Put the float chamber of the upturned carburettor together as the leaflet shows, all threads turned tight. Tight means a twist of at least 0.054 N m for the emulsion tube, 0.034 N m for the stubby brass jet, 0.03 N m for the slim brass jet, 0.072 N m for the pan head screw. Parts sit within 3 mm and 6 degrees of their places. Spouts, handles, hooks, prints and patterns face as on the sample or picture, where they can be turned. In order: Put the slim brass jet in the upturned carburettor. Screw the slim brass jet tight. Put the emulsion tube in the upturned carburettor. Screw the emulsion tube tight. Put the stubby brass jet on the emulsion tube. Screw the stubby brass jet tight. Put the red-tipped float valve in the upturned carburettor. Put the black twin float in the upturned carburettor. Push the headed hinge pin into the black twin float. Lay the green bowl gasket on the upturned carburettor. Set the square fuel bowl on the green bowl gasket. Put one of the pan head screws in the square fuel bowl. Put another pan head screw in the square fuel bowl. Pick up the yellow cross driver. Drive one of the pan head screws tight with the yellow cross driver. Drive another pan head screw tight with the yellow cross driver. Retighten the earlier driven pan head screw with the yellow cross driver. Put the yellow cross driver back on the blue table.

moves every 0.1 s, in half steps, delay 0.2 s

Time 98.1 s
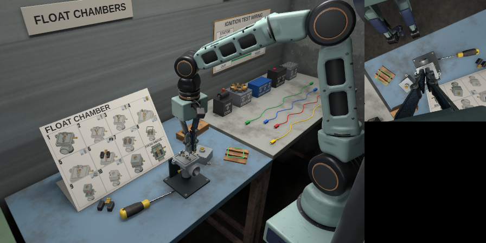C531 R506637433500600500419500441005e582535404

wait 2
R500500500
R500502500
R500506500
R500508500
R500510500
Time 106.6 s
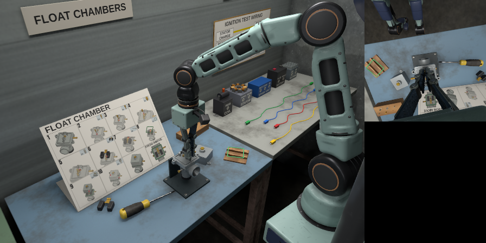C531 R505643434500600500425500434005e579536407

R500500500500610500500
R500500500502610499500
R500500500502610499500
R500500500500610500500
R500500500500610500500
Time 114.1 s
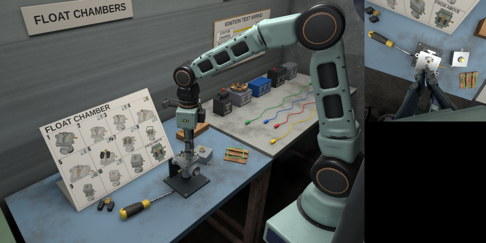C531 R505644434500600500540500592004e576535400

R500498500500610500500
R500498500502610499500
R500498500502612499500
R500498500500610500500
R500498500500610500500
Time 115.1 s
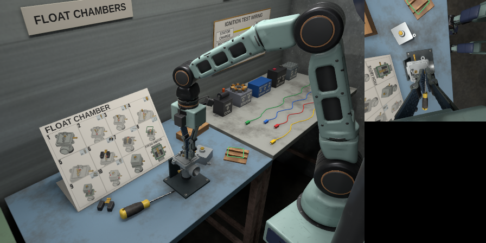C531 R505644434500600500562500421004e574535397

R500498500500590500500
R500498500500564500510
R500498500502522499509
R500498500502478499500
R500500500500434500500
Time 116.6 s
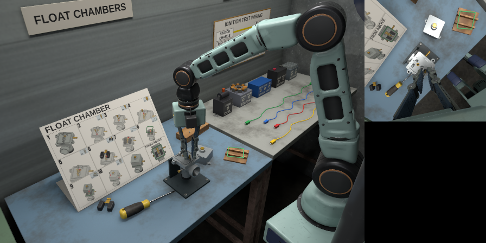C531 R505644434500600500593500536015e575535399

R500500500500386500500
R500500500500386500500
R500500500500386500500
R500500500500386500500
R500500500500386500500
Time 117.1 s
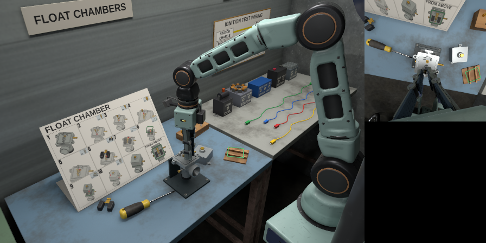C531 R505644434500600500512500599015e576535401

R500500500497386499500
R500500500497390499500
R501500502500416500500
R500500500500448500485
R500500500500488500500
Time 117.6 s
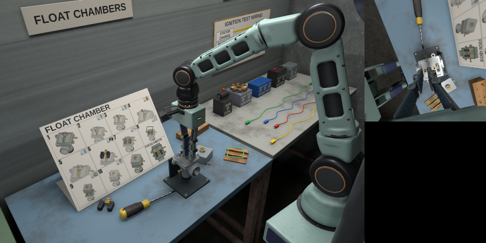C531 R505644434500600500424500565015e577536403

R500500500500526500500
R500500500501568502500
R500500500502602499500
R500500500502614499500
R500498500500616500500
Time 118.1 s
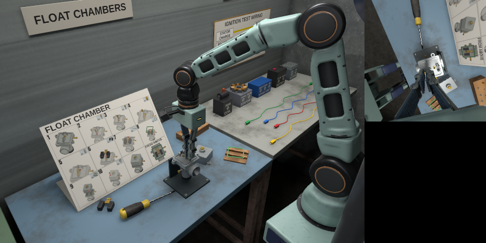C531 R505644434500600500453500588005e577536402

R500498500500618500500
R500498500500620500500
R500498500502618499500
R500498500502618499500
R500498500500616500500
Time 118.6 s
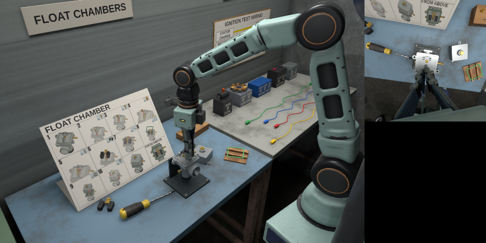C531 R505644434500600500558500581004e576535400

R500498500500616500500
R500498500502618499500
R500498500502618499500
R500498500503616501500
R500498500501614502500
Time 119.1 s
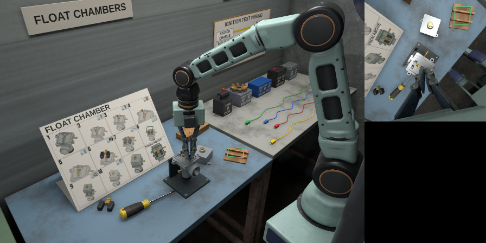C531 R505644434500600500599499484005e574535398

R499498498500596500500
R500498500500572500500
R500498500500540500500
hold
R500498500500502500500
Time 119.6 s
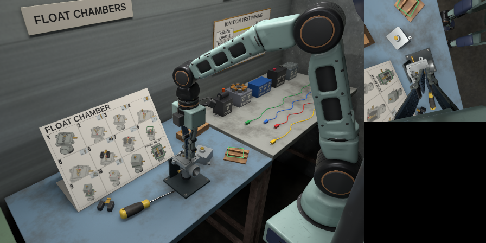C531 R505644434500600500560500420004e574535396

hold
R500498500500500500510
R500498500500500500509
hold
hold
R501498502500500500505
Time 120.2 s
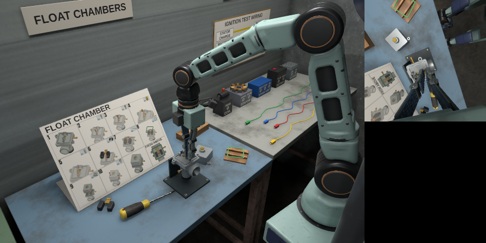C531 R505644434500600500560500420015e574535396

R501484509500498500500
R502470520500494500500
R509472555500486500500
R514484587500478500500
R517498610500472500500
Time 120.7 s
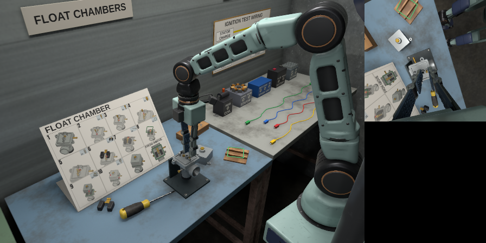C531 R505639438500600500562500422020e575535397

R514506616500466500500
R507512619500460500500
R498518618500458500500
R487522616502456499500
R479526614503456501500
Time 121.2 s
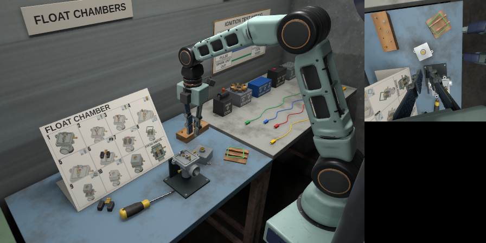C531 R508640468500600499583499445020e567542413

R470532608501460502500
R465536604501462502500
R463542594503468501500
R466546581503474501500
R474550561501482502500
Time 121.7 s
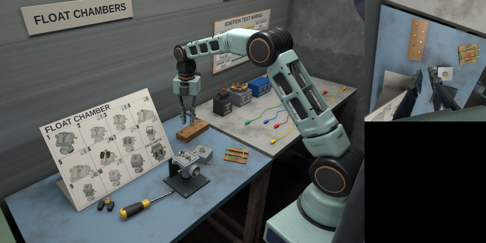C531 R502648498500600499598499480020e555561435

R484550540501490502500
R491542518
R496532505
R500518500
hold
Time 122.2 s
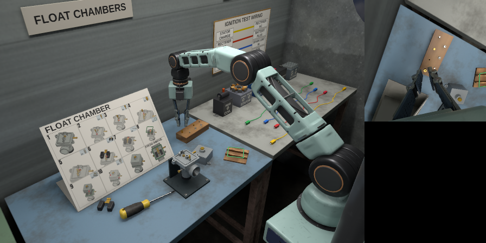C531 R497661510500600499600499491020e551574444

hold
hold
hold
R497510499
R497520499
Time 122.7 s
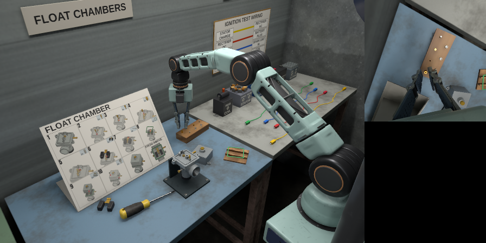C531 R497662510500600500600500491020e551574444

R497522499
R500516500
hold
hold
hold
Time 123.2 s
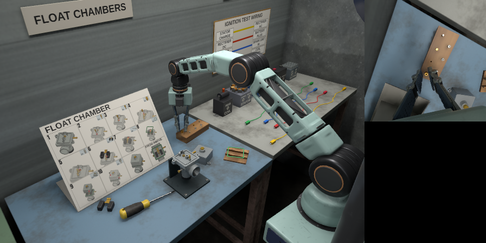C531 R497666510500600500600500491020e550576444

R500500500500500500480
hold
hold
hold
hold
hold
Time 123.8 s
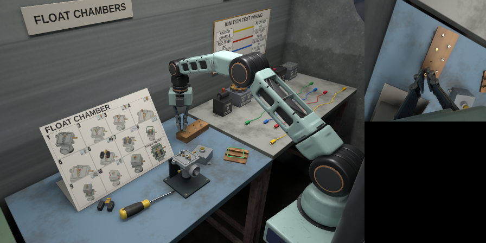C531 R497666510500600500600500491009e550576444

hold
hold
R500484500
R500466500
R499454498500498500500
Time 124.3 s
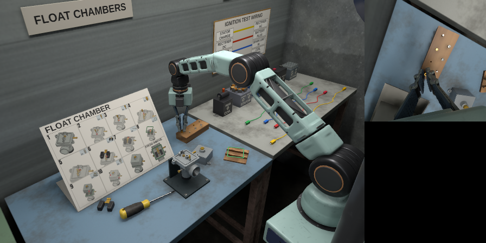C531 R497665510500600500600500491008e550575444

R500452493500494500500
R501442473500488500500
R504430449500480500500
R506428423500472500500
R506436406499464498500
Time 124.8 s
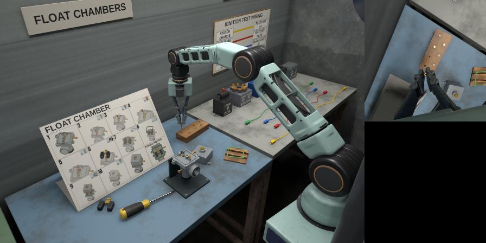C531 R497650504500600500600500500008e554566438

R506446396499460498500
R507456393497458499500
R506462389497456499500
R508466388499458498500
R508470385499458498500
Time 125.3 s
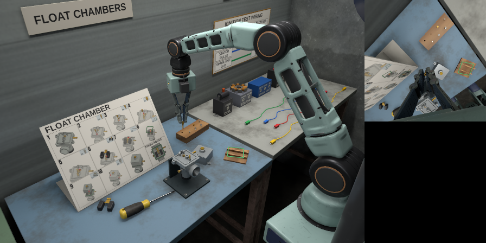C531 R498636476499600501593501537008e564546420

R507476386499462498500
R507484391496468498500
R507492401496474498500
R505506419497482499500
R502516440500490500500
